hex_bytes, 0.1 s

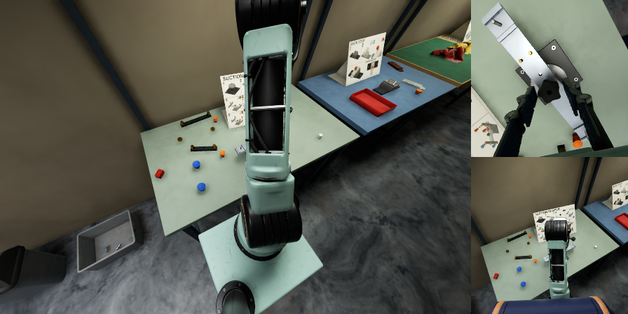R 148 597 558, 0 100 0, 10 0 -99, 50. Base. Head -27 55. Camera 719, 0 82 57, 100 0 0

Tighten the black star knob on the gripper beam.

800800800804802565A30800800800800800
